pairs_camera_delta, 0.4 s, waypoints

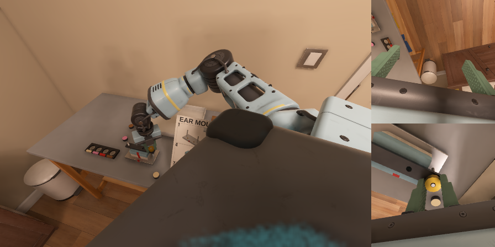R -163 118 667, 0 72 69, 91 -29 30, 25. L -430 56 157, 0 72 69, -68 51 -53, 110. Base. Head -47 44. Camera 1430, 0 -72 -69

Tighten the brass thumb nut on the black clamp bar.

R: position x=+0 y=+0 z=+0 rotation rx=+0.1 ry=+37.6 rz=+36.1 grip=-25 | L: position x=+0 y=+0 z=+0 | head pan=+0.1 tilt=+0.0
